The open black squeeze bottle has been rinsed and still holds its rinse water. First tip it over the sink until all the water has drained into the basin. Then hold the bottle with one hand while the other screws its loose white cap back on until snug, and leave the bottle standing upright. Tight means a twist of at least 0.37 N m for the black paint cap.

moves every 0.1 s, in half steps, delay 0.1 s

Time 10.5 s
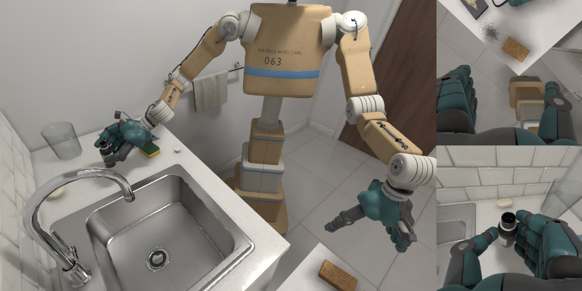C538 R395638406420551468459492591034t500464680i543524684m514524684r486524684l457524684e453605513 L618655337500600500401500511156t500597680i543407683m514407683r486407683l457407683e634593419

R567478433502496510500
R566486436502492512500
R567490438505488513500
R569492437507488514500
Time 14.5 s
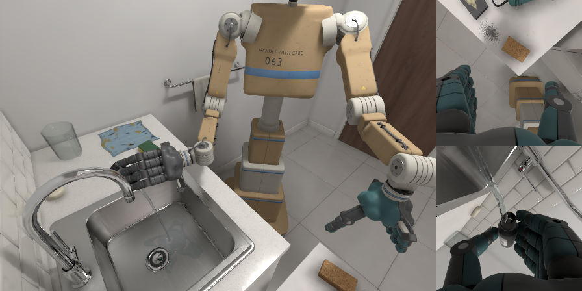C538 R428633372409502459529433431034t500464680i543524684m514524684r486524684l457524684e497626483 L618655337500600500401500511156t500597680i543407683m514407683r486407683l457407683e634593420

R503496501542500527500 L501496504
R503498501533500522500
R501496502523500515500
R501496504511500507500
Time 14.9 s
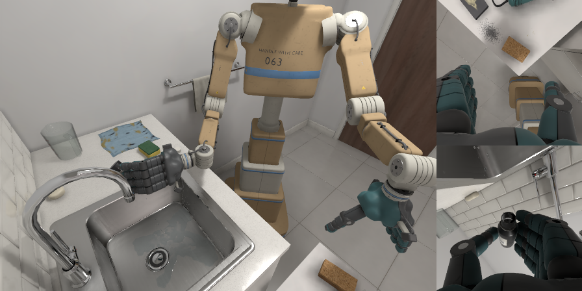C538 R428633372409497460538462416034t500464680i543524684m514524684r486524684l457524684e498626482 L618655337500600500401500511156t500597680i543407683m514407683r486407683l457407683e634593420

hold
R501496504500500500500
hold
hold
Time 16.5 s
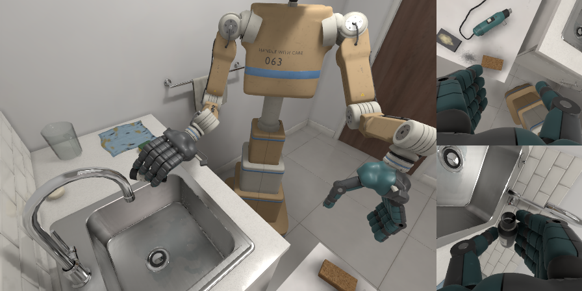C538 R448628370436537432501413451034t500464680i543524684m514524684r486524684l457524684e495628494 L606639342468593482414480546113t500573681i543434684m514434684r486434684l457434684e644605430

R558480496469480437500 L453468517481534535500t500490500i500511500m500511500r500511500l500511500
R559482498474480435500 L453468517481534535500t500490500i500511500m500511500r500511500l500511500
R558482500480482433500 L451468518481532535500t500490500i500511500m500511500r500511500l500511500
R559484504486482431500 L450468520479530535500t500490500i500510500m500510500r500510500l500510500
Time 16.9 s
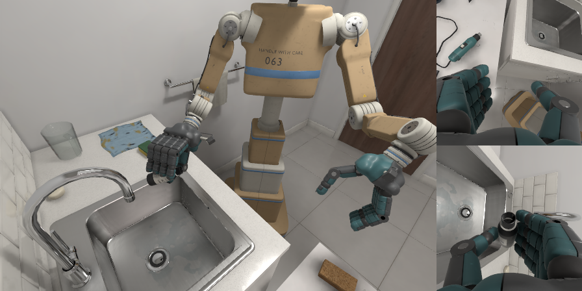C538 R462624369467544417464412468034t500464680i543524684m514524684r486524684l457524684e483625502 L595633346442580481435470570090t500563681i543447684m514447684r486447684l457447684e649607434

R560482506490482431500 L451468522479528537500t500490500i500505500m500505500r500505500l500505500
R560480508495482432500 L451468524478528538500t500490500i500504500m500504500r500504500l500504500
R558474509497482433500 L451470524478526538500t500500499i500501499m500501499r500501499l500501499
R557470509501484432500 L449472525478524538500t500494499i500505499m500505499r500505499l500505499
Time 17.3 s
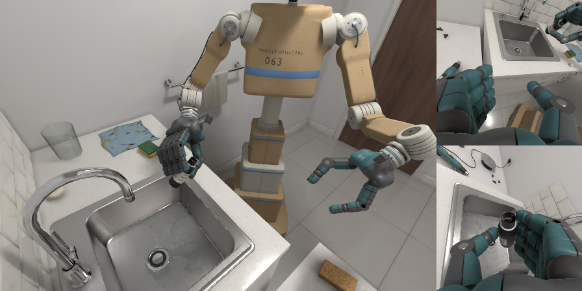C538 R476621370501547411430437466034t500464680i543524684m514524684r486524684l457524684e468618507 L583626350420559485461469587073t500553681i543455684m514455684r486455684l457455684e652610438

R554466508505486430500 L449470525476524539500t500497500i500501500m500501500r500501500l500501500
R552464509505488430500 L451472524475522537500t500495500
R551464507506488430500 L453476523475520537500t500498500i500500501m500500501r500500501l500500501
R549464506506490430500 L451476524473520537500t500492499i500503500m500503500r500503500l500503500
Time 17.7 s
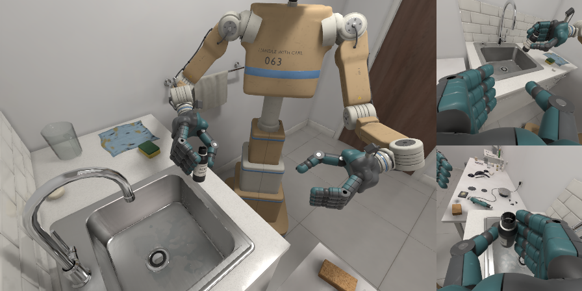C538 R488614371532540414412480458034t500464680i543524684m514524684r486524684l457524684e457610508 L571620355406532492484478596068t500550681i543456684m514456684r486456684l457456684e649613441

R546464505506492430500 L451474524472520535500t500499500i500500499m500500499r500500499l500500499
R546466505506492430500 L451474524472518534500t500498500i500499500m500499500r500499500l500499500
R546468503503492427500 L451474524472516535500i500498500m500498500r500498500l500498500
R547472500501492427500 L451472524472514535500
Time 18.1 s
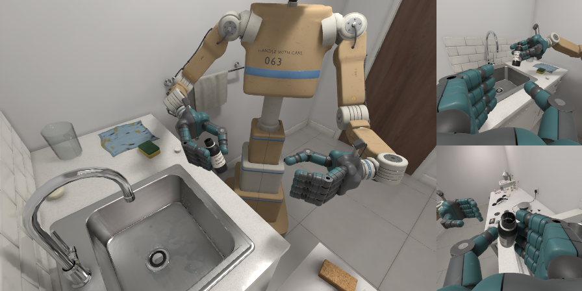C538 R499607372554521419417529452034t500464680i543524684m514524684r486524684l457524684e457609508 L560615360400506502502497600065t500548680i543457683m514457683r486457683l457457683e642614441

R547476502499494426500 L449470525472512535500
R550474503497496427500 L447468525472510534500
R546478505495498432500 L447468523475506530500
R540482505492498441500 L449470523482504526500
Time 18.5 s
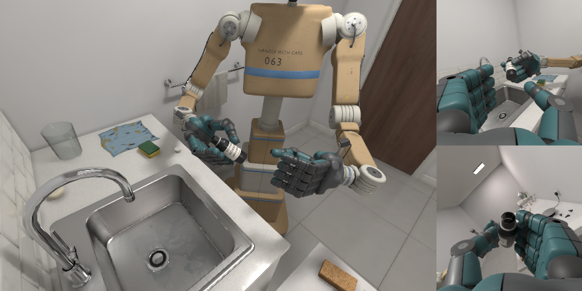C538 R508602372560488421446567449034t500464680i543524684m514524684r486524684l457524684e470619508 L549608365403481512508519598065t500547680i543456684m514456684r486456684l457456684e632612438

R527488505493500458500 L460478519488502515500
R518490504494500472500 L472484512494500506500
R511492502497500486500 L488492507
hold
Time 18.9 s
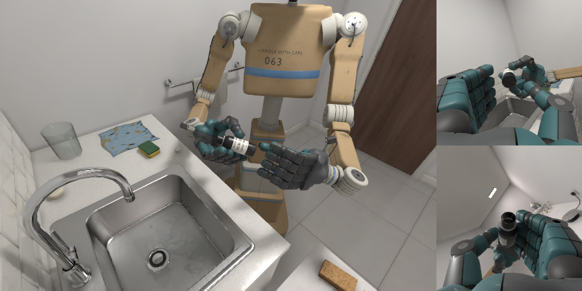C538 R513600372554467422467577445034t500464680i543524684m514524684r486524684l457524684e485626507 L540604368405472515507528596065t500547680i543456684m514456684r486456684l457456684e624611438

hold
R501496504 L503496503
Lt500497500i500503500m500503500r500503500l500503500
L497494503t500495500i500505500m500505500r500505500l500505500
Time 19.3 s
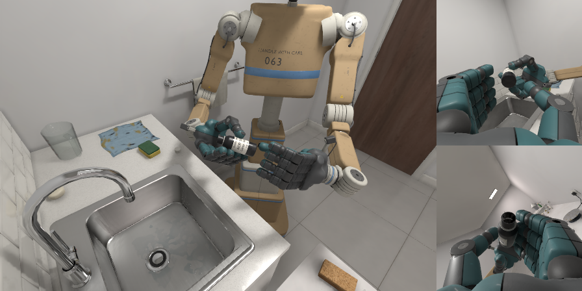C538 R513600372554467422468577445034t500464680i543524684m514524684r486524684l457524684e486626507 L540605367405472515507528596065t500547680i543456684m514456684r486456684l457456684e624611438

L489494504t500495500i500505500m500505500r500505500l500505500
L481492505t500495500i500505500m500505500r500505500l500505500
L475492507t500495500i500505500m500505500r500505500l500505500
L473490508t500495500i500505500m500505500r500505500l500505500
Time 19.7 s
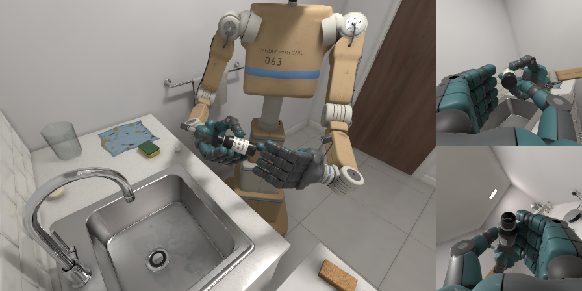C538 R513600373554467422467577445034t500464680i543524684m514524684r486524684l457524684e486626507 L537604368405472515507528596055t500543680i543462684m514462684r486462684l457462684e623610438

L475488507t500495500i500505500m500505500r500505500l500505500
L477488508t500495500i500505500m500505500r500505500l500505500
L479490507t500495500i500505500m500505500r500505500l500505500
L488492507t500495500i500505500m500505500r500505500l500505500
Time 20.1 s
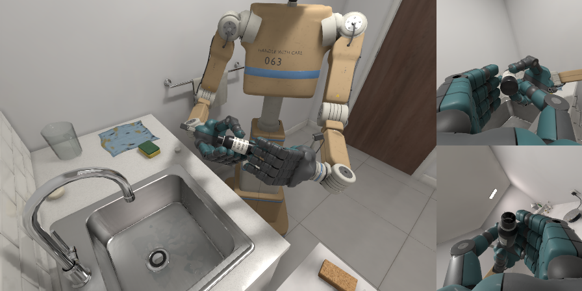C538 R513600373554467422467577445034t500464680i543524684m514524684r486524684l457524684e486626507 L531603369405472515507528596045t500538681i543468684m514468684r486468684l457468684e619610438

L493492505t500495500i500505500m500505500r500505500l500505500
Lt500495500i500505500m500505500r500505500l500505500
L501496504t500495500i500505500m500505500r500505500l500505500
Lt500499500i500505500m500505500r500500499l500505500
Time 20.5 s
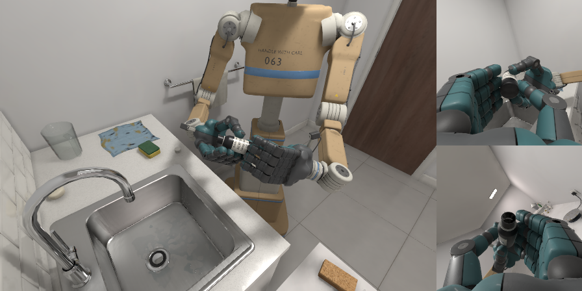C538 R513600373554467422467577445034t500464680i543524684m514524684r486524684l457524684e486626507 L529602369405472515507528596035t500534681i543473684m514473684r486473684l457473684e617610438

Li500505500m500500499r500499500l500505500
Li500506500m500499500l500506500
L501496504500502500500
hold
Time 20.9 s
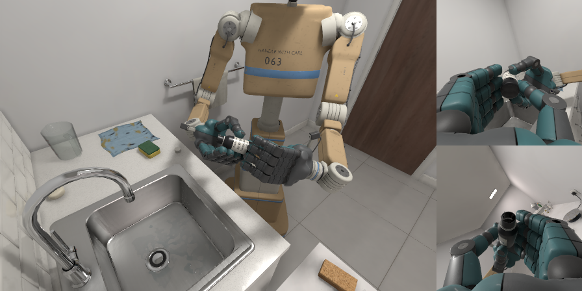C538 R513600373554467422467577445034t500464680i543524684m514524684r486524684l457524684e486626508 L529602369405472515507528596034t500534681i543475684m514475684r486475684l457475684e617610438

hold
Li500506499l500506499
hold
hold
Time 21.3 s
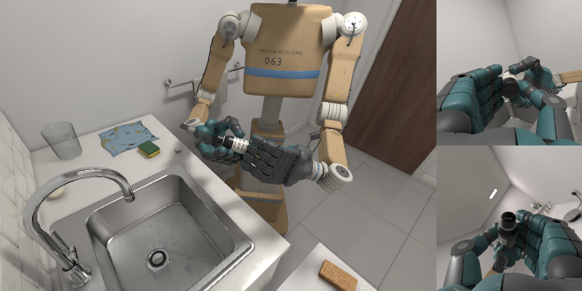C538 R513600373554467422467577445034t500464680i543524684m514524684r486524684l457524684e486626508 L529602369405472515507528596034t500535681i543475684m514475684r486475684l457475684e617609437

hold
hold
Lt500495498i500502499m500502499r500502499l500502499
Lt500488496i500505498m500505498r500505498l500505498
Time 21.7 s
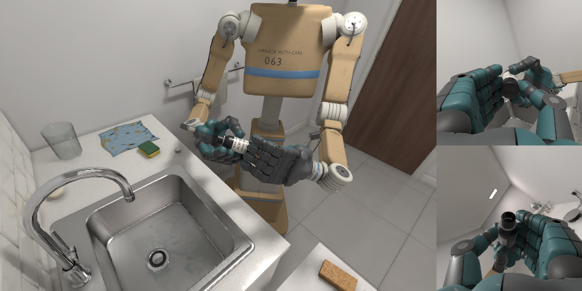C538 R513600373554467422467577445034t500464680i543524684m514524684r486524684l457524684e486626508 L529602369405472515507528596034t500535681i543475684m514475684r486475684l457475684e617609437

Lt500481494i500508497m500508497r500508497l500508497
Lt500480493i500509497m500509497r500509497l500509497
hold
Lt500482495i500508498l500508498
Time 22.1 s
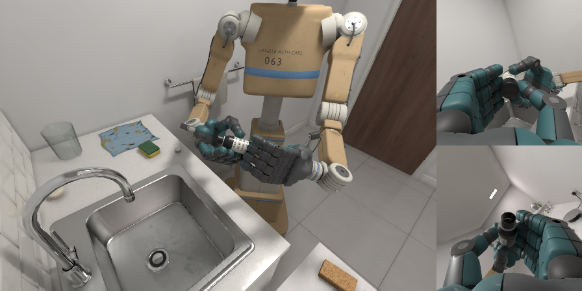C538 R513600373554467422467577445034t500464680i543524684m514524684r486524684l457524684e486626508 L528602369405472515507528596030t500532680i543476683m514476683r486476683l457476683e617609437

hold
Rt500508498i500496499m500496499r500496499l500496499
Rt500503500i500499500m500499500r500499500l500499500 L504496505498500501500
R503496501501498497500t500499500i500501500m500501500r500501500l500501500
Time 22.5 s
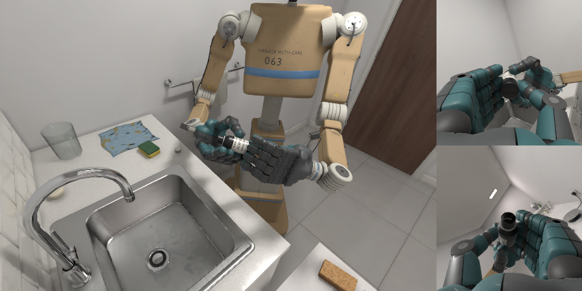C538 R513600373554467422467577445034t500464680i543524684m514524684r486524684l457524684e486626508 L528602369405472515507528596030t500532680i543476683m514476683r486476683l457476683e617609438

Rt500499500i500501500m500501500r500501500l500501500 L504496505498500501500
Rt500498500i500502500m500502500r500502500l500502500
Rt500498500i500503500m500503500r500503500l500503500
R501498504t500494500i500507500m500507500r500508500l500507500
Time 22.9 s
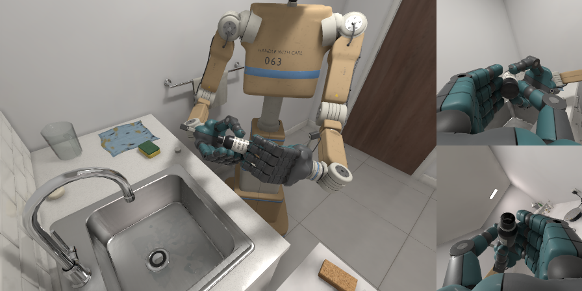C538 R513600373554467422469578445039t500462680i543526684m514526684r486526684l457526684e486626507 L529602369405472515507529596030t500532680i543476683m514476683r486476683l457476683e617610438

R490506520499502503500t500492500i500511500m500511500r500512500l500511500
R475518543498500507500r500509500
R460538561495496515500t500497500
R449556570492492524500t500501500
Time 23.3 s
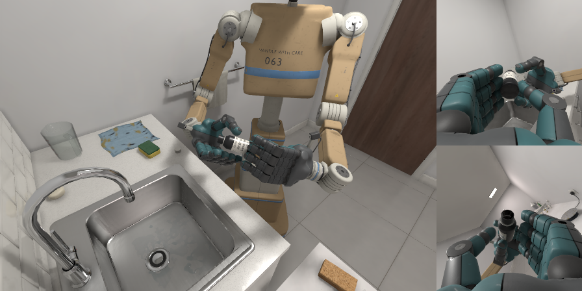C538 R510603378555468423466576445055t500456680i543536684m514536684r486536684l457536684e483625512 L529602369405472515507529596030t500532680i543476683m514476683r486476683l457476683e617609438

R443566567489490534500t500503500
R442566563485486541500t500504500
R440560562483484547500
R437552561482482549500
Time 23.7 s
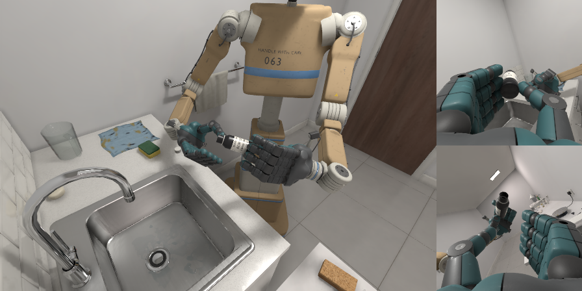C538 R497617392568478430453560435054t500458680i543538684m514538684r486538684l457538684e469618519 L528602369405472515507529596030t500532680i543476683m514476683r486476683l457476683e617609438

R438544563481478554500
R440538562481476558500 L503496503498500501500
R448534557483472564500 L502494506492496503500
R459532551487470569500 L503492508485492505500
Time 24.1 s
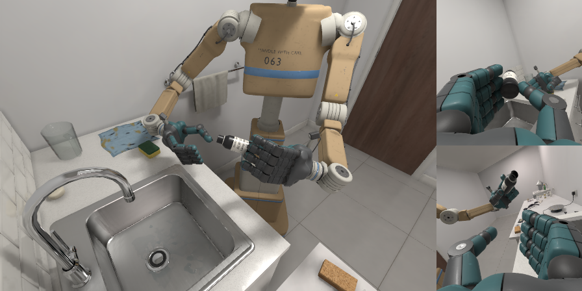C538 R483627405582501443446529421053t500459680i543538684m514538684r486538684l457538684e454606520 L528602369405472515507530595030t500532680i543476683m514476683r486476683l457476683e617609437

R468528541490468572500 L503492509474488511500
R474528533492468571500 L503490509467484514500
R475522524492466571500 L501488508462482514500
R473518520492466571500 L502488510460484514500
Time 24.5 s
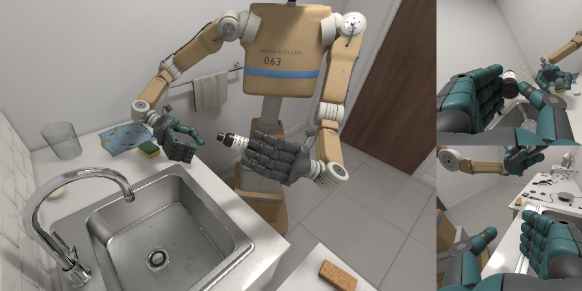C538 R476636414581546464463493407053t500459680i543538684m514538684r486538684l457538684e441591518 L528600370406467511492552585030t500532680i543476683m514476683r486476683l457476683e617612441

R468512524494460566500 L502488510460484514500
R464508534499454562500 L500490511462484514500
R458508547502452559500 L500490511462482514500
R456512561504452554500 L500488511462482514500
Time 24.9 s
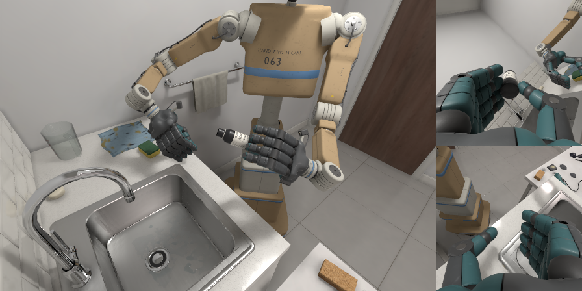C538 R468639420562576482495481402053t500459680i543538684m514538684r486538684l457538684e437584515 L528599372408461511478570568030t500532680i543476683m514476683r486476683l457476683e616612442

R455516569504452552500 L502488510462484514500
R456520571499452551500 L502488510462484514500
R459524570497450550500 L502490510465484515500
R464526566494450549500 L501490508468486512500
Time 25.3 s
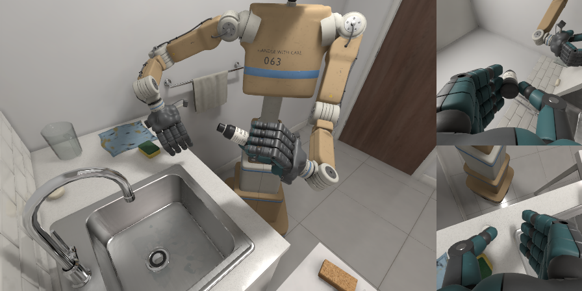C538 R458645434531595500536488408053t500459680i543538684m514538684r486538684l457538684e434579517 L527597373411455511463583542030t500532680i543476683m514476683r486476683l457476683e614613443

R477532559492452543500 L500492506477490508500
R489536551491456535500 L502492506485494505500
R500532534495472521500
R505524519499488509500
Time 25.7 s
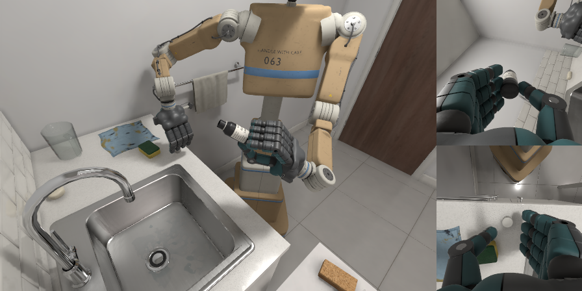C538 R452652446502600500567498426053t500459680i543538684m514538684r486538684l457538684e436579526 L527596374413452512456586526030t500532680i543476683m514476683r486476683l457476683e613612442

R505512509 L503498501500500500500
R505502502
hold
hold
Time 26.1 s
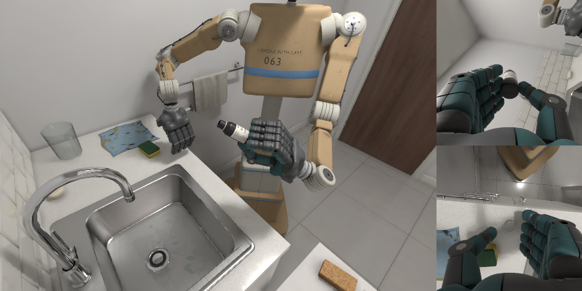C538 R453655447500600500569500428053t500459680i543538684m514538684r486538684l457538684e439584529 L527597374413452512456586526030t500532680i543476683m514476683r486476683l457476683e613611442

hold
hold
L504494505
L505492507
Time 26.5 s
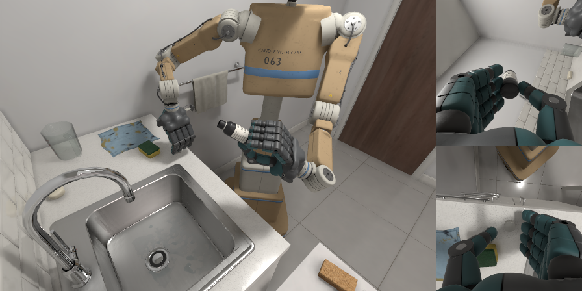C538 R453655447500600500569500428053t500459680i543538684m514538684r486538684l457538684e439584529 L527597374413452512456586526030t500532680i543476683m514476683r486476683l457476683e613612442

hold
L504494505
hold
hold
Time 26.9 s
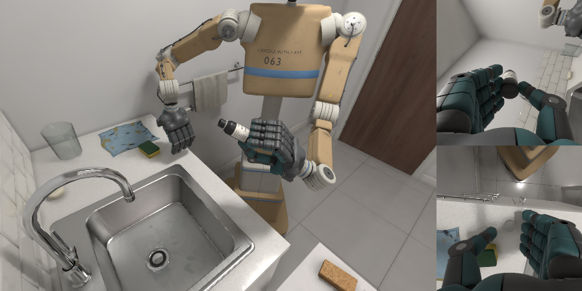C538 R453655447500600500569500428053t500459680i543538684m514538684r486538684l457538684e439584529 L528596374413452512456586526030t500532680i543476683m514476683r486476683l457476683e613612443

Rt500502500i500497500m500497500r500497500l500497500
R501500504t500505500i500494500m500494500r500494500l500494500
R503504503t500505500
R505504502t500505500i500495500m500495500r500495500l500495500
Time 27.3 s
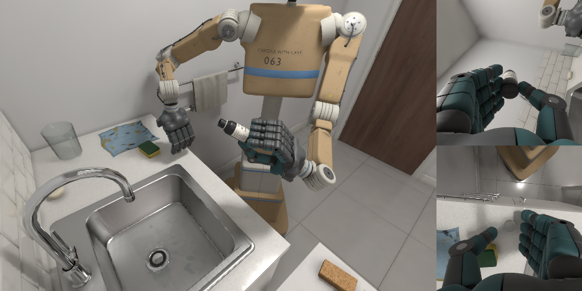C538 R453656447500600500569500428047t500461681i543534684m514534684r486534684l457534684e439584529 L528596374413452512456586526030t500532680i543476683m514476683r486476683l457476683e613612443

R504504501t500502499i500498499m500498499r500498499l500498499
R503506501t500505499i500497499m500497499r500497499l500497499
R503508501t500501500i500499500m500499500r500499500l500499500
R503508503499500503500t500503500i500498500m500498500r500498500l500498500
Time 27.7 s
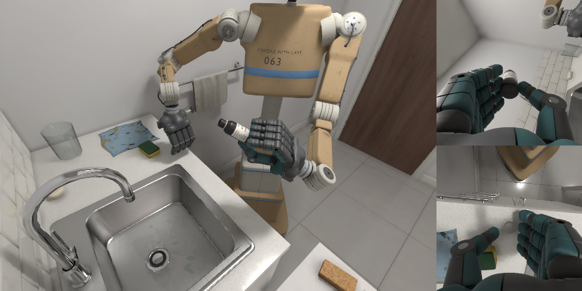C538 R453658447500600500569500428039t500465680i543530683m514530683r486530683l457530683e441587529 L528596374413452512456586526030t500532680i543476683m514476683r486476683l457476683e613612443

R501508504t500505499i500498500m500498500r500498500l500498500
R501508504t500501500i500501500m500501500r500501500l500501500
R503506501i500501500m500501500r500501500l500501500
R503506501
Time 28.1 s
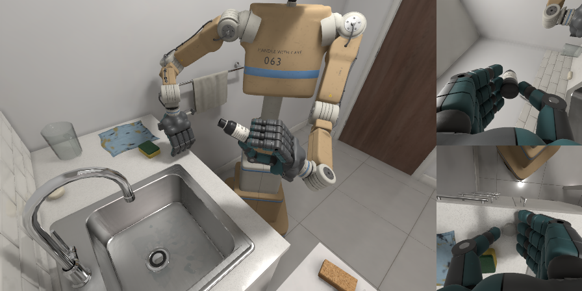C538 R453661447500600500569500428036t500467680i543529683m514529683r486529683l457529683e443590530 L528596374413452512456586526030t500532680i543476683m514476683r486476683l457476683e613612443

R503508501500500500500
R501508504
R501508504
R503508503
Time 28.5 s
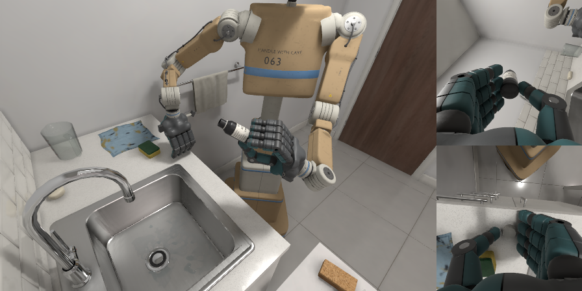C538 R453663447500600500569500428037t500467680i543530683m514530683r486530683l457530683e445593530 L528596374413452512456586526030t500532680i543476683m514476683r486476683l457476683e613612443

R503496501
hold
hold
hold
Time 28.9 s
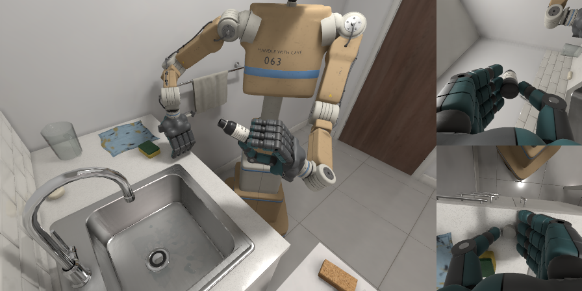C538 R453663447500600500569500428037t500467680i543530683m514530683r486530683l457530683e445593530 L527596374413452512456586526030t500532680i543476683m514476683r486476683l457476683e613612443

hold
hold
Rt500501500i500498500m500498500r500498500l500498500
Rt500504500i500496500m500496500r500496500l500496500
